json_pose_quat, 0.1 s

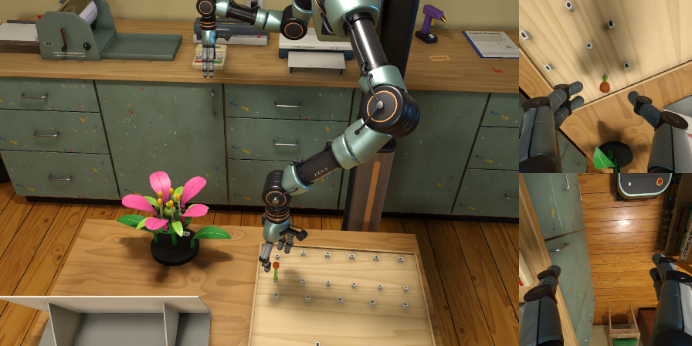R 481 -330 244, 0 0 -100, 0 100 0, 126, tips 0 -75 146, 12 74 147, -12 74 147. L 199 508 111, 0 0 -100, 50 87 0, 64, tips 0 41 146, 12 -40 147, -12 -40 146. Base. Camera 189 1410 1111, 5 -78 -62, -100 -6 0
{"right": {"position": [0.481, -0.330, 0.244], "rotation": [0.001, 0.000, -1.000, 0.000], "gripper": 0.126, "thumb": [0.000, -0.075, 0.146], "index": [0.012, 0.074, 0.147], "middle": [-0.012, 0.074, 0.147]}, "left": {"position": [0.199, 0.508, 0.111], "rotation": [0.001, -0.256, -0.967, 0.000], "gripper": 0.064, "thumb": [0.000, 0.041, 0.146], "index": [0.012, -0.040, 0.147], "middle": [-0.012, -0.040, 0.146]}, "base": [0.000, 0.000, 0.000]}

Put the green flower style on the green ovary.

{"right": {"position": [0.481, -0.330, 0.243]}, "left": {"position": [0.199, 0.510, 0.102], "gripper": 0.049, "thumb": [0.000, 0.032, 0.146], "index": [0.012, -0.030, 0.147], "middle": [-0.012, -0.030, 0.146]}, "base": [0.000, 0.000, -0.001]}
